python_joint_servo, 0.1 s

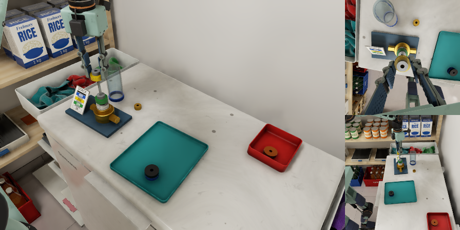R joints -22 33 23 90 -14 61 20, 453 321 199, 0 -1 -100, 47 -88 1, 36. Torso joints 412. Base. Camera 97 -269 605, 58 48 -66, 65 -76 3
arm.servo_j([-0.377, 0.571, 0.393, 1.563, -0.252, 1.065, 0.347])
arm.gripper.move(0.036)
torso.move(0.412)
base.move(0.000, 0.000, 0.000)

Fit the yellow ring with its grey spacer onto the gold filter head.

arm.servo_j([-0.375, 0.570, 0.393, 1.568, -0.252, 1.059, 0.346])
arm.gripper.move(0.026)
